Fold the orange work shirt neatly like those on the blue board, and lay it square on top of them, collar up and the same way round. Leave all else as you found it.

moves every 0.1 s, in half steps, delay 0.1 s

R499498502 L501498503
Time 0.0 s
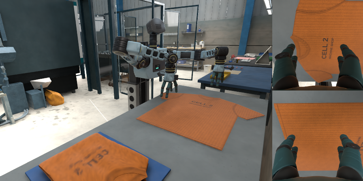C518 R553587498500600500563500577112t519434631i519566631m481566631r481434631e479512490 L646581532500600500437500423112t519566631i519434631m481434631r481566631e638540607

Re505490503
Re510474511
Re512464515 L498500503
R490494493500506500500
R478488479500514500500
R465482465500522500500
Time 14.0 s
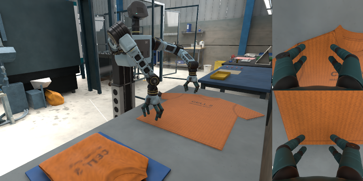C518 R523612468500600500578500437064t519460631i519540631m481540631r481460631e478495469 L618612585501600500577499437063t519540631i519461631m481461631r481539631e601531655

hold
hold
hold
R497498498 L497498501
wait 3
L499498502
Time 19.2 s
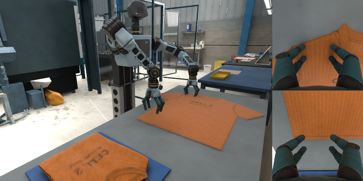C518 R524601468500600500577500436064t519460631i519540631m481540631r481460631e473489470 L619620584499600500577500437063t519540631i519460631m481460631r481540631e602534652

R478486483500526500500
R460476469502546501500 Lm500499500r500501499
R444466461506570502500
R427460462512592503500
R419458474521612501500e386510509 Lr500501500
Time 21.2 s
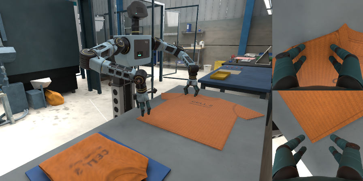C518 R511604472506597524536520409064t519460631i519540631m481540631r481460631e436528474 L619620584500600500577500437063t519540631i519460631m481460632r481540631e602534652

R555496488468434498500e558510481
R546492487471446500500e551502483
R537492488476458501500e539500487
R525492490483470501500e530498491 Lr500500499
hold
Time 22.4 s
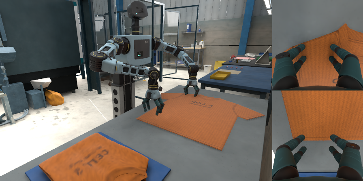C518 R524604468500600501577500437064t519460631i519540631m481540631r481460631e449530470 L619620584500600500577500437063t519540631i519460631m481460631r481540631e602534652

R499530502
R499546502
R499554502
R500554500
R499552502 Lt500500501
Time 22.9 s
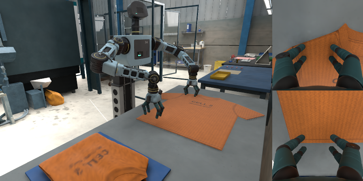C518 R524610468500600501577501436064t519460631i519540631m481540631r481460631e451533470 L619620584499600500577500437064t519540630i519460631m481460631r481540631e602534652

R499544502498500499500
R499536502 Lm500500499
R499526502
R499518502
R499512502 Lr500499500
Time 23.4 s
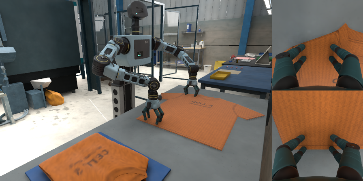C518 R524619468500600500577500437064t519460631i519540631m481540631r481460631e452536471 L619620584500600500577500437064t519540631i519460631m481460631r481540631e602534652

hold
R499504502
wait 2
Rt500501500i500498500m500498500r500502500 Lt500499500i500501500m500502501
Rt500511499i500484498m500484498r500516498 Lt500489499i500517498m500518499r500483498
Rt500520497i500470494m500470494r500530494 Lt500479496i500532493m500532493r500468493
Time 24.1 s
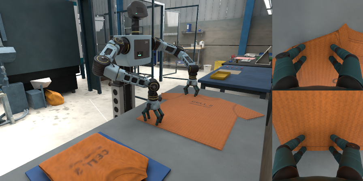C518 R524620468500600500577500437063t519460631i519539631m481540631r481460631e453537471 L619620584500600500577500437063t519540631i519461631m481461631r481540631e602534652

Rt500524495i500465490m500465490r500535490 Lt500473494i500538488m500539488r500461488
Rt500516496i500477493m500477493r500523493 Lt500482495i500525491m500526490r500474491
Rt500502500i500496499m500496499r500504499 Lt500497500i500504499m500505499r500495499
Rt500488504i500517506m500516506r500484506 Lt500512504i500482507m500485505r500514505
Rt500482504i500526507m500524506r500476506 Lt500518504i500473507m500475506r500523505
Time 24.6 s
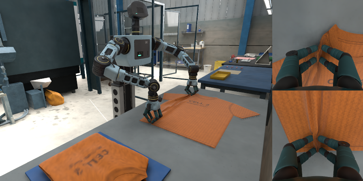C518 R524620468500600500577500437008t519484627i519508624m481510625r481490625e453537471 L619620584499600500577501437007t519516627i519493624m481491625r481511626e602534652

Rt500484503i500523505m500523505r500478505 Lt500517503i500475505m500475505r500524504
Rt500487501i500516502m500518502r500484502 Lt500514501m500485502
R500504500t500491501i500510501m500514501r500488501 Lt500510501i500493501m500491501r500511501
Ri500507500m500510500r500491500 Lm500494500r500507500
Rt500499500i500502500m500503500r500498500 Lt500502500i500501500m500499500r500501500
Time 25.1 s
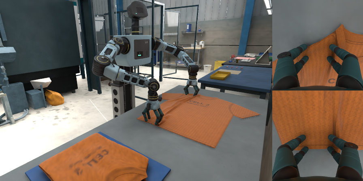C518 R524620468500600500577500436058t519461631i519535631m481537631r481465631e453537471 L619620584499600500577500437057t519538631i519465631m481466631r481535631e602534652

Rt500514498i500480496m500479497r500520496 Lt500486498i500520496m500520496r500480497
Rt500527494i500461488m500461488r500539488 Lt500473493i500538487m500537487r500461488
Rt500534488i500452477m500451477r500548477 Lt500465488i500546477m500546477r500452477
Rt500525491i500468484m500467484r500532484 Lt500476491i500531482m500532482r500467482
Rt500510498i500489497m500484494r500517494 Lt500494499i500507496m500512494r500487494
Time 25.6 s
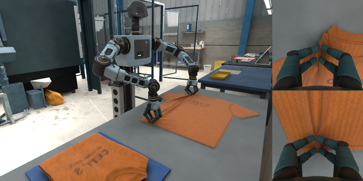C518 R524620468500600500577500436001t519486625i519503622m481510625r481491625e453537471 L619620584499600500577501437001t519514625i519497622m481491624r481510625e602534652

Rt500503502i500499503m500492500r500508500 Lt500508504i500488506m500493504r500506503
Rt500501502i500502504m500496501r500504501 Lt500516506i500475509m500480507r500519506
Rt500500502i500503504m500497501r500503501 Lt500517505i500473508m500477506r500522506
Rt500499501i500504503m500498500r500502500 Li500482504m500481504r500517503
Ri500504503m500499501r500501501 Lt500508501i500492501m500489501r500510501
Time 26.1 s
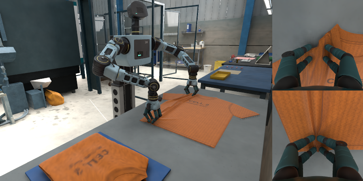C518 R524620468500600500577500436004t519486629i519506627m481511629r481490629e453537471 L619620584499600500577500437037t518527631i519474631m481474631r481526631e602534652

Rt500499501i500504502m500500501r500500501 Li500498500m500493500r500507500
Rt500499501i500504502m500501501r500499501 Lt500501500i500502500m500499500r500501500
Rt500496501i500507502m500505501r500495501 Lt500488497i500517496m500518496r500482496
Rt500491501i500513502m500511501r500488501 Lt500476493i500534488m500536488r500465488
Rt500489501i500516501m500515501r500484501 Lt500468487i500543476m500546476r500455477
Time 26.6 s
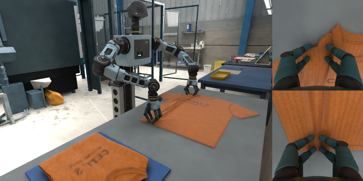C518 R524620468500600500577500436011t519484630i519511629m481512630r481489630e453537471 L619620584500600500577500437039t518529631i519474631m481471631r481528630e602534652

Rt500490501i500515501m500514501r500485501 Lt500479492i500528485m500530485r500471485
Rt500492501i500512501m500512501r500487501 Lt500491498i500510496m500516494r500485494
Rt500494501i500509501m500509501r500490501 Lt500496501i500503501m500508499r500493499
Rm500507501 Lt500499502i500500502m500504500r500496501
Rt500499500i500502500m500502500r500498500 Lt500500501i500499502m500502500r500498500
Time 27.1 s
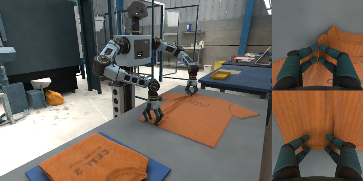C518 R524620468500600500577500436042t519471631i519529631m481529631r481471631e453537471 L619620584499600500577501437001t518511627i519494626m481490627r481509627e602534652

Rt500514497i500479495m500480495r500521495 Lt500504501i500494502m500498501r500502501
Rt500526491i500462485m500462485r500538485 Lt500509502i500487503m500490502r500510502
Rt500531486i500455475m500456476r500545476 Lt500513503i500483504m500486503r500515503
Rt500521491i500471484m500471484r500529484 Lt500511503m500486503r500514503
Rt500511497i500485494m500482492r500519492 Lt500510502m500488502r500512502
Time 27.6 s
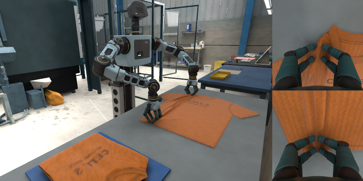C518 R524620468500600500577500436002t519488626i519507625m481509625r481490626e453537471 L619620584499600500577501437024t518520630i519480630m481481630r481519630e602534652

Rt500505500i500493499m500491498r500510497 Lt500507501m500491501r500509501
Rt500503501i500497500m500495500r500506499 Lt500506501
Rt500501500i500498500m500497500r500504499 Lt500501500i500501500m500499500r500502500
Rt500498501i500502501m500501501r500500501 Lt500488497i500518494m500519495r500482495
Rt500493502i500509503m500508503r500493502 Lt500476491i500534484m500536485r500465485
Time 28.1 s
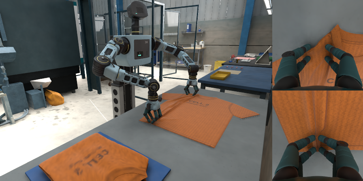C518 R524620468500600500577500437005t519488628i519509627m481510628r481489628e453537471 L619620584500600500577500437034t518526631i519476631m481473631r481527631e602534652

Rt500490502i500513503m500512503r500489502 Lt500469485i500542474m500544474r500456475
Rt500491502i500513503m500512503r500489502 Lt500480491i500526485m500528484r500472485
Rt500492502i500511502m500511502r500490502 Lt500489497i500514494m500517493r500483493
Rt500498501i500502501m500502501r500498501 Lt500491498i500511496m500513495r500486495
Rt500507498i500488497m500489497r500511497 Lt500496500i500504499m500507498r500492498
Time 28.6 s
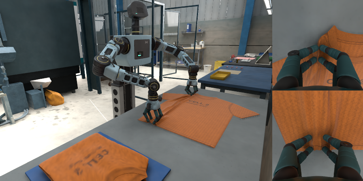C518 R524620468500600500577500436028t519478631i519522631m481521631r481478630e453537471 L619620584499600500577501437000t518511628i519495626m481491627r481509627e602534652

Rt500516495i500475491m500475491r500524491 Lt500504502i500493503m500496502r500503502
Rt500523490i500466482m500467482r500533483 Lt500508503i500486505m500490504r500510504
Rt500514494i500479489m500479489r500521490 Lt500509503i500485505m500488504r500511504
Rt500507498i500489496m500487495r500514495 Lt500509502i500490503m500489503r500511503
Rt500503500i500495499m500492498r500508498 Lt500507502m500491502r500509502
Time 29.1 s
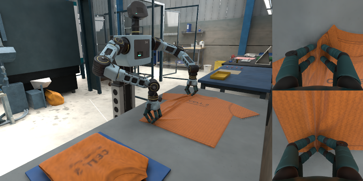C518 R524620468500600500577500437002t518488628i519507627m481509627r481490628e453537471 L619620584499600500577501437019t518517631i519482631m481483631r481517631e602534652

Rt500501500i500498500m500496499r500505499 Lt500505501i500499500m500493501r500507501
Rt500501500i500499500m500497499r500503499 Lt500501500i500502499m500500499r500501500
Rt500499501i500502501m500499500r500501500 Lt500490497i500515495m500516495r500484495
Rt500497502i500506503m500504502r500496502 Lt500480492i500528487m500531487r500470487
Rt500495502i500509503m500507502r500494502 Lt500473486i500537476m500539476r500461476
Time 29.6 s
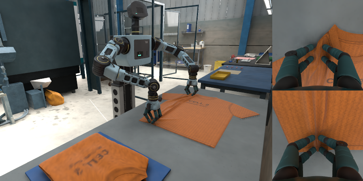C518 R524620468500600500577500437005t518487629i519509628m481510629r481489629e453537471 L619620584499600500577500437019t518519631i519484630m481482630r481518631e602534652

Ri500508502m500508502r500493502 Lt500482491i500525484m500528483r500472483
Rt500498502i500505502m500504502r500496502 Lt500489496i500516492m500520490r500480490
Rt500502499i500496499m500497499r500504499 Li500515493m500519491
Rt500509496i500484494m500485494r500515494
Rt500516492i500475487m500476488r500524488 Lt500491497i500513494m500517492r500483492
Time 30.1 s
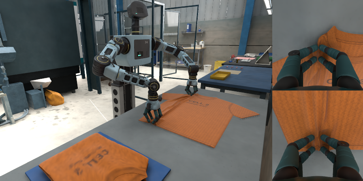C518 R524620468500600500577500436012t518485630i519513630m481514630r481487630e453537471 L619620584499600500577501437000t518510628i519494627m481492628r481509628e602534652

Rt500512495i500480490m500480491r500519491 Lt500493498i500509497m500512495r500487495
Rt500509497i500486493m500485493r500515493 Lt500496499i500505498m500508497r500491497
Rt500517492i500475485m500474485r500526484 Lt500489496i500515493m500518491r500481491
Rt500523487i500467475m500466475r500535475 Lt500486493i500520489m500523487r500477487
Rt500524486i500465474m500465474r500536474 Lt500478487i500531478m500534476r500466476
Rr500536473 Lt500476485i500533475m500536473r500464473
Rm500465474 Lt500475485i500533474m500536472r500463472
hold
hold
Ri500466473
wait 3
R498494499 L499492502
R499486497 L502484501
R502476494498500499500 L506474499499500497500
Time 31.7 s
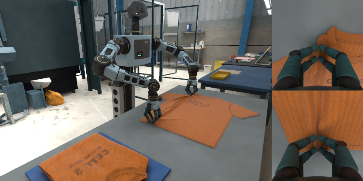C518 R524620468500600500577500437001t518489629i519507628m481508628r481491629e453537471 L619620584499600500577501437000t518510629i519495628m481492629r481509629e602534652

R505466492497500498500 L508466495498500496500
R512458489496500495500 L514460490496500495500
R518454483496500495500 L519454486496500495500
R526450479494500494500 L526450479494500494500
R532448473493500493500 L531446475493500493500
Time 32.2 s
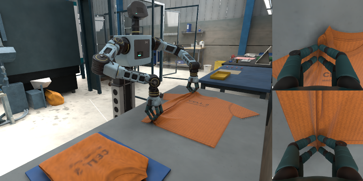C518 R526613465502600498577497437001t518489629i519507628m481508628r481491629e452534470 L621612582502600498577498437000t518510629i519495628m481492629r481509629e602532653

R536444471494500491500 L536444471492500490500
R540442469492500490500 L539442470492500490500t500475484
R540440469492500490500 L541440467492500490500
R540440469492500490500 L541440467492500490500r500463471
R537444469494500491500e522484493 L538444467494500491500
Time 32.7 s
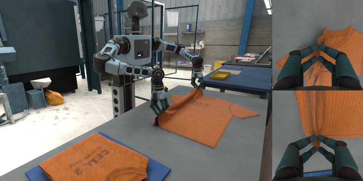C518 R534601459508599493577489437001t518489629i519507628m481508628r481491629e454532469 L629601576508599493577490437000t518510629i519495628m481492629r481509629e603530652

R536448471494500494500 L533450471495500492500
R525464480496500495500 L523464479496500495500
hold
hold
hold
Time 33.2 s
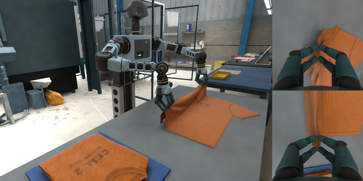C518 R540594454512599491577485437001t518490629i519507628m481509628r481491629e457530468 L635593571511599490577485437000t518510629i519495628m481492629r481509629e605528649

R497498501 L499498502
hold
hold
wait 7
R506488494 L505488496
R513478487498500499500 L514476490499500497500
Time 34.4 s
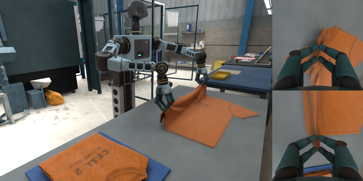C518 R540594454512599490576484437001t518490628i519507628m481509628r481491629e457530468 L635593571512599490577485437000t518510629i519495628m481492629r481509629e605528649

R522466481497500498500 L524466482498500496500
R529458478496500495500 L529458478496500495500
R532452473496500495500 L534452474496500495500
R537446469494500494500 L539446470496500495500
R541440467494500494500 L541442467496500495500
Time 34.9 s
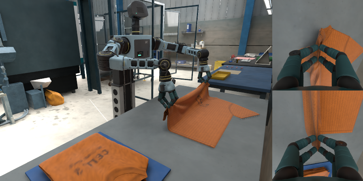C518 R544587450514598489576482438001t518490628i519507628m481509629r481491629e461529468 L640587567514598489576482438000t518510629i519495628m481492629r481509629e606527646

R543438464494500494500 L545438465494500494500
R546436463494500494500 L545436465495500492500
R544434462494500494500m500465473 L547434464494500491500
R544434462494502494500 L547434464494500491500e511476457
R544434462494500494500 L545434465
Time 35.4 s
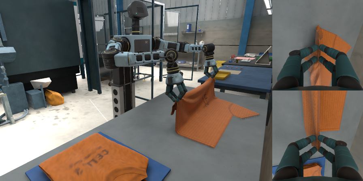C518 R554575443518597486576477438001t518490628i519507628m481509629r481491628e469527467 L649575560517597486575478438000t518510629i519495628m481492629r481509629e608525638

R545436465493500493500 L542436465494500494500
R541438467493500493500 L541438467494500494500
R537444469494500494500 L539444470495500492500
R533448471494500494500 L535448473495500492500
R530454476496500495500 L530454476
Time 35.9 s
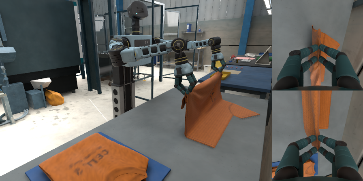C518 R562563435521596482574472439001t518490628i519507628m481509629r481492628e478523467 L658563552521596482574473439000t518510629i519495628m481492629r481509629e610520629

R525462480496500495500 L525462480496500495500
R516474487 L516474487
hold
hold
L499496502
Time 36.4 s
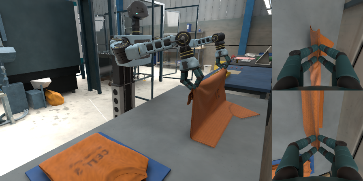C518 R568556431524595481574469440001t518490628i519507628m481509629r481492628e484520468 L663556548523595481574470439000t518510629i519495627m481492629r481509629e610517623

hold
hold
hold
hold
hold
